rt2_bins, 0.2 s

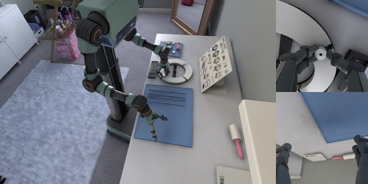R 470 -290 137, 55 0 -83, 0 100 0, 126, tips 0 -75 146, 12 74 147, -12 74 147. L 276 243 43, 0 1 -100, -84 -54 -1, 14, tips 0 16 145, 12 -15 146, -12 -15 146. Base. Camera 653 -770 1121, -35 53 -77, 88 46 -8

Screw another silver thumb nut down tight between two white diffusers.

0 128 128 128 128 128 128 0 128 128 128 128 128 128 128 128 128 128 129 128 128 128 56 255 128 127 127 128 129 128 128 129 128 128 128 128
